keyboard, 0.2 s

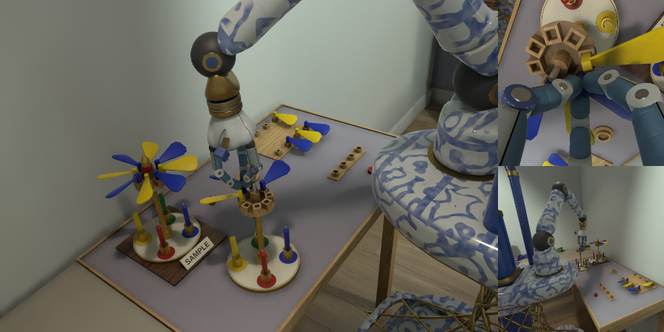R -68 541 697, 8 99 -7, -79 11 60, 3, tips 0 -7 146, 10 5 147, -10 5 147. Base. Camera 761, -6 59 81, 99 10 0

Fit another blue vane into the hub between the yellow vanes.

> a1 w1 k1 l2 z2 thumb 0 -1 0 index 3 2 1 middle -2 1 1
